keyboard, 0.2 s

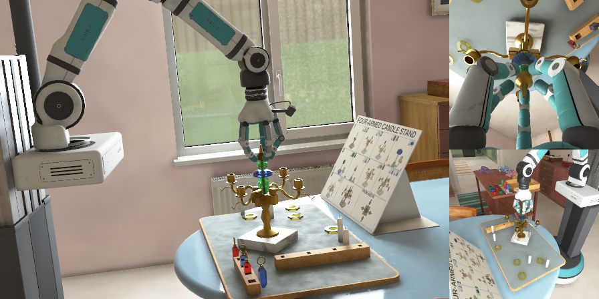R 73 280 1480, 0 100 0, -100 0 -7, 33, tips 0 -25 146, 23 -8 146, 14 20 147, -14 20 147, -23 -7 146. Base. Camera 543, -2 17 99, 100 9 0

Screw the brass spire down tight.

> f1 x7 thumb 0 3 0 index -4 2 0 middle -3 -4 0 ring 3 -4 0 little 4 0 0
